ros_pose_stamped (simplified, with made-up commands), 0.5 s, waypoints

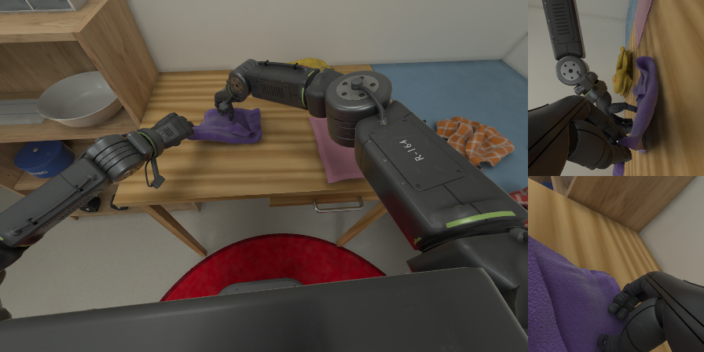R 676 66 795, 4 3 -100, 77 64 5, 25, tips 13 20 104, 18 58 105, 3 58 105, -11 59 102, -23 60 91. L 538 164 859, 71 5 -70, -38 86 -33, 0, tips 14 -32 106, 20 -46 106, 4 -42 107, -11 -38 102, -23 -40 92. Base. Head -6 57. Camera 122 -6 1264, 54 -5 -84, -10 -100 0
right_pose: {position: {x: 0.6757, y: 0.0656, z: 0.7950}, orientation: {x: 0.425, y: 0.905, z: 0.021, w: 0.010}}
right_gripper: {position: 0.0255}
right_thumb: {thumb_x: 0.0125, thumb_y: 0.0201, thumb_z: 0.1043}
right_index: {index_x: 0.0179, index_y: 0.0579, index_z: 0.1049}
right_middle: {middle_x: 0.0034, middle_y: 0.0584, middle_z: 0.1050}
right_ring: {ring_x: -0.0107, ring_y: 0.0594, ring_z: 0.1024}
right_little: {little_x: -0.0231, little_y: 0.0603, little_z: 0.0914}
left_pose: {position: {x: 0.5382, y: 0.1638, z: 0.8589}, orientation: {x: -0.249, y: 0.887, z: -0.077, w: 0.380}}
left_gripper: {position: 0.0000}
left_thumb: {thumb_x: 0.0137, thumb_y: -0.0316, thumb_z: 0.1057}
left_index: {index_x: 0.0195, index_y: -0.0457, index_z: 0.1065}
left_middle: {middle_x: 0.0044, middle_y: -0.0419, middle_z: 0.1066}
left_ring: {ring_x: -0.0108, ring_y: -0.0385, ring_z: 0.1021}
left_little: {little_x: -0.0234, little_y: -0.0396, little_z: 0.0922}
base: {forward: 0.0000, left: 0.0000, turn_left: 0.000}
head: {pan: -0.100, tilt: 1.000}

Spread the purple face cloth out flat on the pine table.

right_pose: {position: {x: 0.6761, y: 0.0656, z: 0.7927}, orientation: {x: 0.425, y: 0.905, z: 0.021, w: 0.010}}
right_gripper: {position: 0.0258}
right_thumb: {thumb_x: 0.0133, thumb_y: 0.0197, thumb_z: 0.1046}
right_index: {index_x: 0.0179, index_y: 0.0584, index_z: 0.1050}
right_middle: {middle_x: 0.0033, middle_y: 0.0587, middle_z: 0.1051}
right_little: {little_x: -0.0235, little_y: 0.0602, little_z: 0.0917}
left_pose: {position: {x: 0.5291, y: 0.1642, z: 0.8616}, orientation: {x: -0.238, y: 0.865, z: -0.028, w: 0.440}}
left_thumb: {thumb_x: 0.0155, thumb_y: -0.0609, thumb_z: 0.0919}
left_index: {index_x: 0.0162, index_y: -0.0293, index_z: 0.0995}
left_middle: {middle_x: 0.0038, middle_y: -0.0319, middle_z: 0.1010}
left_ring: {ring_x: -0.0108, ring_y: -0.0384, ring_z: 0.1021}
left_little: {little_x: -0.0233, little_y: -0.0396, little_z: 0.0922}
base: {forward: -0.0002, left: 0.0000, turn_left: 0.000}
head: {pan: -0.100, tilt: 0.998}
